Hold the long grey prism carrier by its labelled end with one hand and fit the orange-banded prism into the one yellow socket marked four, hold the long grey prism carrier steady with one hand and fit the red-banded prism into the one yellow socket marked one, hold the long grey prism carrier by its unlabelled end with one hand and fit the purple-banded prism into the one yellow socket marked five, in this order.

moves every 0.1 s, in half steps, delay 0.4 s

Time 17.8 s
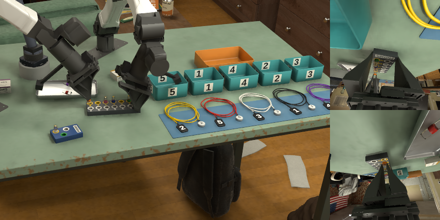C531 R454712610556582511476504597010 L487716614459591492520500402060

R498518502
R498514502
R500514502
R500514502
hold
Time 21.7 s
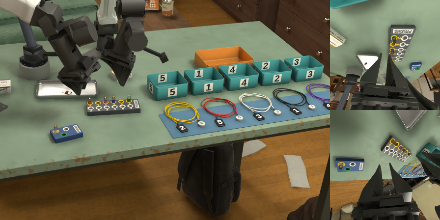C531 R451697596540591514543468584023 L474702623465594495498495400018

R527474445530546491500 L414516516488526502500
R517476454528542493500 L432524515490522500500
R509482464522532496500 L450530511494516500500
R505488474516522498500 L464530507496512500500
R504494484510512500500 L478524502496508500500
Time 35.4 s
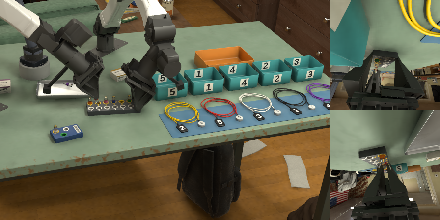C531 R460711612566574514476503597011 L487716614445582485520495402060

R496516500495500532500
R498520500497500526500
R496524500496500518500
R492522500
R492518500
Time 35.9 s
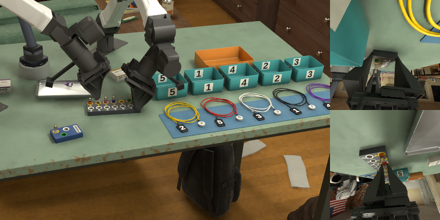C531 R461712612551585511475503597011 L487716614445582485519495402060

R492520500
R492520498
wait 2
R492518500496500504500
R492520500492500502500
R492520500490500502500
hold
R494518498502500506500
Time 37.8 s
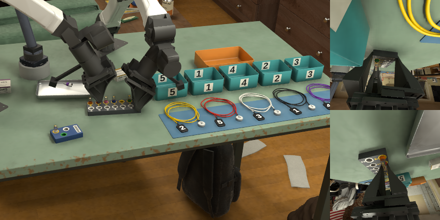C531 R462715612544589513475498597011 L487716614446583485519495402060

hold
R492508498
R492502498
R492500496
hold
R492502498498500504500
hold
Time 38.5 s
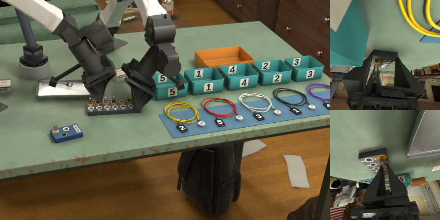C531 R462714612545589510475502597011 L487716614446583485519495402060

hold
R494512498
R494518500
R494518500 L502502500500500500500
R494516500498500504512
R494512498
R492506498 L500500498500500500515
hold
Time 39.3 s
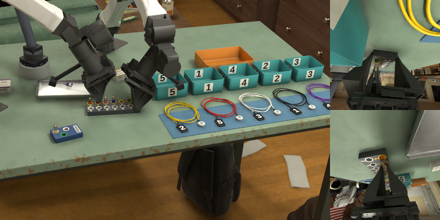C531 R462714612544589510475502597011 L487716614446582485519495402060

hold
R490506500
R492504500 L500500500
R492494500 L500490502
R492480500 L500476502
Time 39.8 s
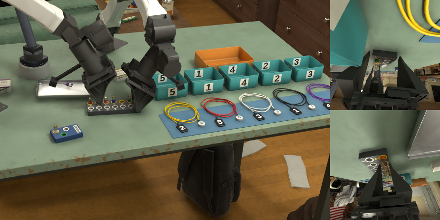C531 R462715612545589509475503597023 L487716614446582485519495402075

R490466502502502504500 L508460504500492498500
R484458504502504506500 L518448506502482496500
R468460509502506510500 L534446509506466492500
R454466515502508512497 L548450515508452490460
R442474519504510514500 L560456521510438490460
R436478519504514516500 L565458525508428492460
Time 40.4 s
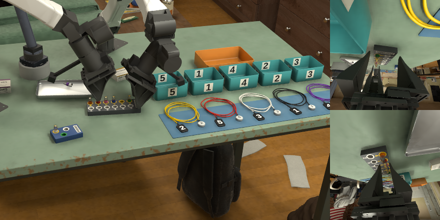C531 R461710612542590509475502597023 L488711615446583483522495403075

R436484519502516516500 L561462525508420494481
R442488521502516516500 L553466525506416496500
R455492527502518514500 L537470525504414500500
R467494531504520512500 L520472524500412506500
R483498536504522508500 L498474518498412512500
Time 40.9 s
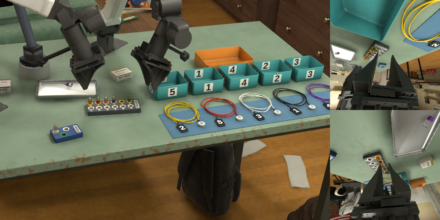C531 R449704616533594509483497599020 L501700619464588468562497422035

R495500540504522506500 L482476514496412516500
R501502544506524504500 L474478511494412520500
R503504544506524504500 L468480507490414522500
R499504542504524504500 L472478503485416524500
R495502540502522504500 L478476500481416526500
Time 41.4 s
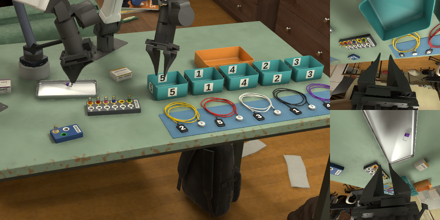C531 R441702623526596507499493600020 L506694624488588453598503480024

R487502536502522506500 L488472496475418527500
R483502530502520508500 L494470496473420527500
R479502524500518508500 L500468494471426525500
R478504518498516508500 L506468494471434525500
R480510516498516508500 L508470494472444521500
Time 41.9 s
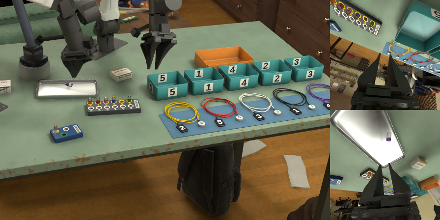C531 R440703632524597506517490598020 L500689625508582443586523545024

R484516512498512506500 L508474496474454519500
R488522510498510504500 L510480496480464514500
R492526506498508504500 L506486496484474510500
R496524504 L506490498490482506500
R498516502 L506494500494488504500
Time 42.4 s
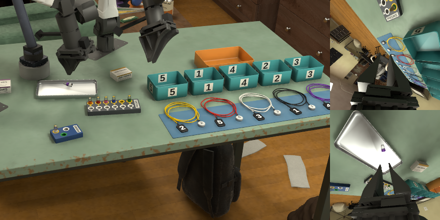C531 R436704638518598503531491595020 L500682624527571435546550574024

R500510502 L502496500496494502500
R502506500
R502504500
hold
hold
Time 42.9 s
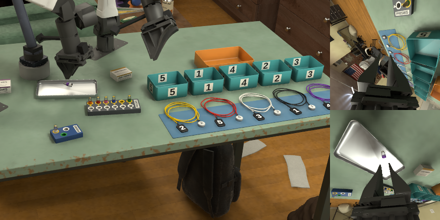C531 R434709639516599502535493593020 L501679623533567434529560575024

R502510500
R504522500
R506532500
R506536500
R504530500
R504520500
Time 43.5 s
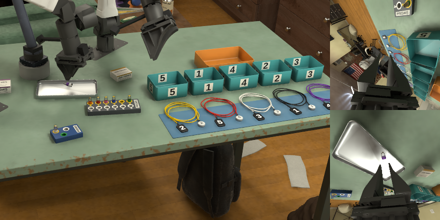C531 R435710639516599502535493593020 L501679624533567433529560575024

R502512500
R502508500
hold
hold
R502504498
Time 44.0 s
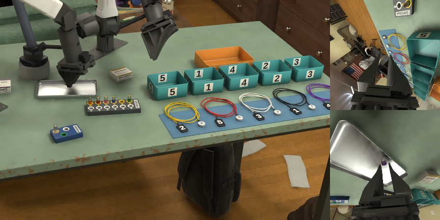C531 R435716639516599502535493593020 L501679624533567433529560575024

R502502498
hold
R500502498498500500486
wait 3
R502500498
R502488498500502500500
R502474498502502500500
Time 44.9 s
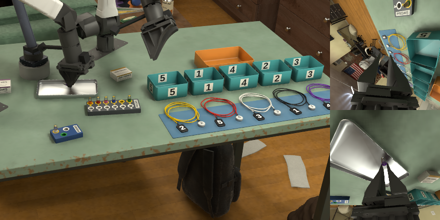C531 R435716639516599501535493593011 L501679624533567433529560575024

R512462498506510500500 L500504498500500500500
R526456495514522500500 L496510498502502498500
R540454489522536498500 L492518496502504498500
R550456479528546497500 L488524494502506498500
R557458471534554499500 L480526490502506498500
R563460463538560499500 L470522489502510496500
R567462455538562501500 L462512485500512496500
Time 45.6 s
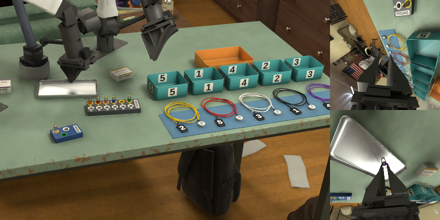C531 R438711638516599504541490590011 L501680623533567433529560575024

R565466447538562503500 L458504483496514498500
R561472437538560505500 L452494481492516498500
R558476427538560505500 L448488479490516498500
R554478423536558503500 L448480477490516498500
R548480423534556503500 L451474475488516498500
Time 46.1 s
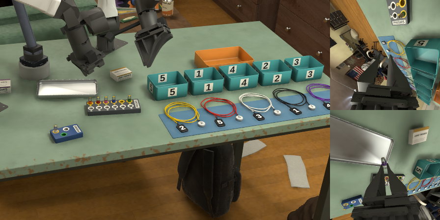C531 R451701632522595522574469559011 L495685621530567432535558573024

R540480423532552503500 L453472475486514498500
R534480425530548503500 L457472475486512498500
R529480435526540501500 L464476477488510498500
R525482445522534500500 L468482477490510500500
R519482460518526500500 L471490475490508500500
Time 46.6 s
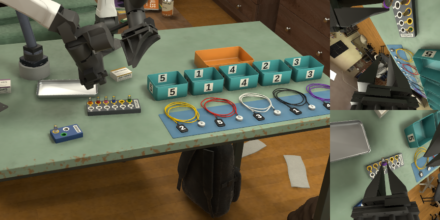C531 R464696615533588536592462508011 L484682616522562424544563564024

R513484472514520500500 L475496475492506500500
R508486486510512500500 L484502480
R506488494506508500500 L490504486498502500500
L494502490
hold
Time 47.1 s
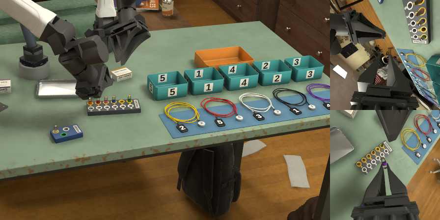C531 R471691601544580540589465471011 L476677611516554418550568554024

hold
hold
L498502492498500500500
L496508484496500500500
L492512478
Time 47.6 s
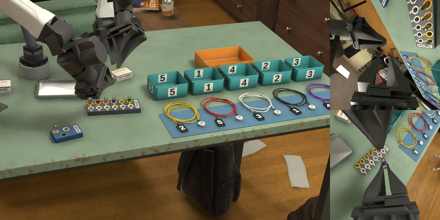C531 R472690599546579541588467464011 L473678608514553416551568552024

L489518474496500500500
L491522474
L495520476498498500500
L498516480
L498510486
L500504490498500500500
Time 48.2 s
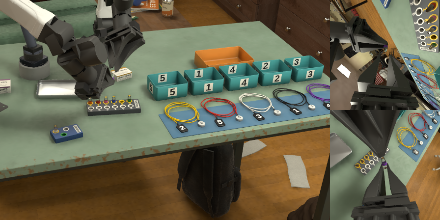C531 R472690599546579541588467464011 L472680604514551415551570550024

hold
L500500496
hold
hold
L500500498500500500494
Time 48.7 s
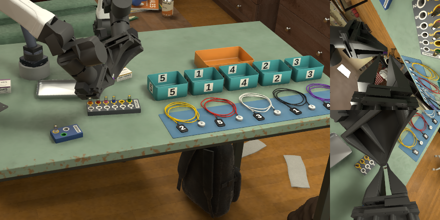C531 R472690599546579541588467464011 L471683600515550415551570550024

hold
hold
hold
hold
hold
L500500500500500500489
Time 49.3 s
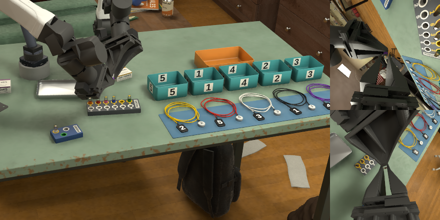C531 R472690599546579541587467464011 L471683600515550415551570550018

hold
L500498498
hold
hold
hold
R502496500500500500513
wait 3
R498504496 L500494504
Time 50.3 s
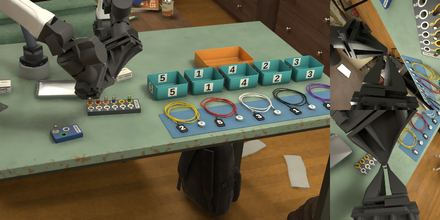C531 R472690599546579541587467464011 L471683600515550415551570550010

R498510488 L500488512
R494518486496496498500 L500488522502502500500
R490524488486486492500 L503500528510504496500
R484528494476474487500 L507518534518508490500
R482530502464462483500 L507538536524512485500
R480528506454454479500 L507548538528516481500
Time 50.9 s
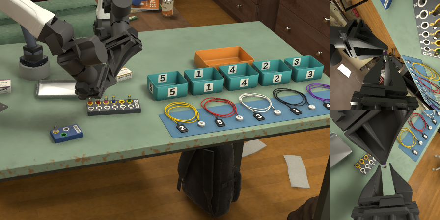C531 R472690598546579541587467464024 L471682601515550415551570550010

R478528512447446475500 L509550540530518479500
R474528517447440475540 L513544536530518479500
R470526521447436475540 L519534530528518477500
R470522523447434475540 L524522519523518476500
R471516525449434475525 L526510513517518476500
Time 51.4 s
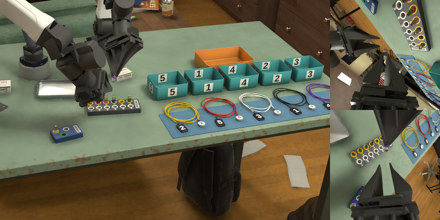C531 R469696597546582534588453493024 L473687608514560421560558555010

R470512523449432475500 L526500507515520476500
R472512521449432475500 L522496506516522478500
R478512516449432475500 L516496506516524478500
R484510512450434477500 L506500506518528480500
R490510508450438479500 L498506506518530482500
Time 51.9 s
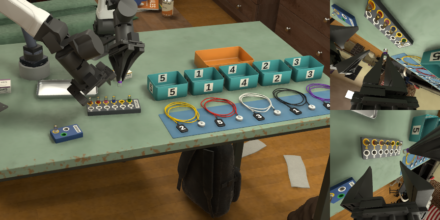C531 R462701602549584523564447555075 L477694614516572433577534554010

R494512506452442481500 L490512506518530486500
R496516504458450483500 L486518508516528488500
R498518502464458485500 L484522508514524490500
R500522502472466489500 L486524506512520492500
R502524502478474490500 L490524504510516496500
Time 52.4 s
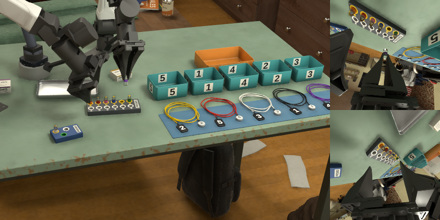C531 R457704606554582518514471595075 L480694615515578439591514540010

R502524500486484494500 L494522502506512498500
R500520500490492496500 L496520502504508498500
R500514500 L500514500
R500508500498498498500 L500508500
L500504500
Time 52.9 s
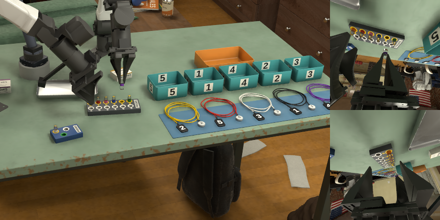C531 R457708607558580514480498598075 L477699617510583445597503524010

hold
hold
L500502498
hold
R500508500500498500500 L500502498
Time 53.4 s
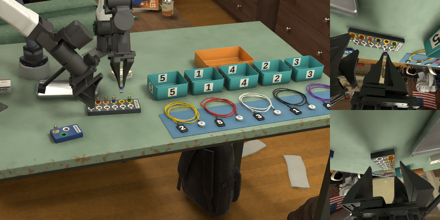C531 R457711607559579513476502597075 L476701617509584447598502521010

R498522498 L500506496
R498532498 L502510496
R498532500498498500500 L502512494
R500522502 L502514496498500502500
R500512500 L502514496
R500504500500500500478 L500516498
L502516498
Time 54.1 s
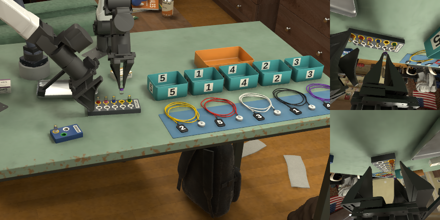C531 R457715606559580513476502597075 L477703617509584447598502521010

L502516498
L502512498
L500508498
hold
R500502500500500500490 L500504500
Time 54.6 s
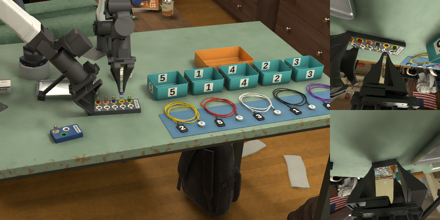C531 R456717607559580513475503597060 L477706616509584446598503521010

hold
hold
hold
L500500498
hold
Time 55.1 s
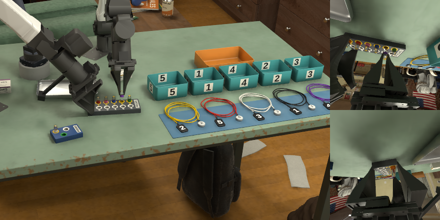C531 R456718607559580513475503597059 L477708616509584446598503521010

hold
L500502500
L500506500
L500508500
L500508498
L500508500
L498508502
L498508506
L498508508
L496508512
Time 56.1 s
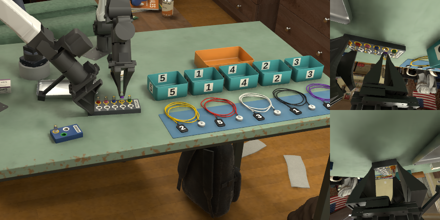C531 R456718607559580513475503597059 L477709616509584446598503521010

L498508514506502502500
L498510514516502504500
L500510506526500505500
L500512504532500505500
L500514502534500505500
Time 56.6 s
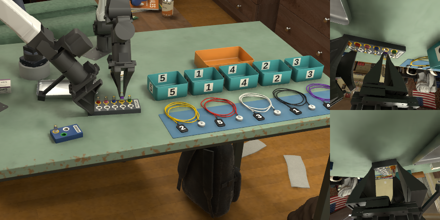C531 R456718607559580513475503597059 L477709616509583444598503521010

L500514500530500505500
L502516500526500503500
L502518500
L502518500
L502516502504500500500
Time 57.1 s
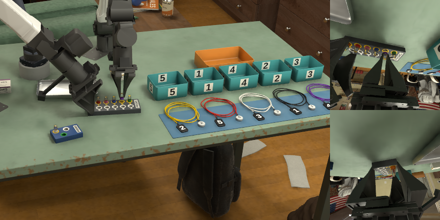C531 R456718607559580513475503597059 L477710616506591459598503520010

L502514502
L500514502
hold
hold
L500508502
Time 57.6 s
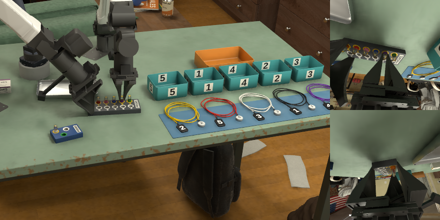C531 R456718607559580513475503597059 L477712616504595469598503521010

L500502500
L500500500
L502500502
hold
L500502500
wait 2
L502510502
L502518502
hold
L500516500502500500513
L500510500
R500500500500500500516 L500506500
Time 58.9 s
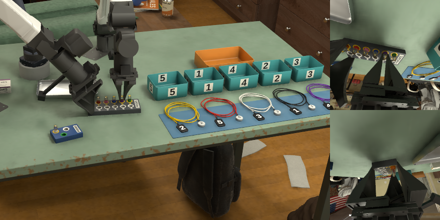C531 R457718607559580513475503597059 L477712616504595469598503521010

L500500498
hold
hold
R498500500 L502498500
R498488500 L502486500
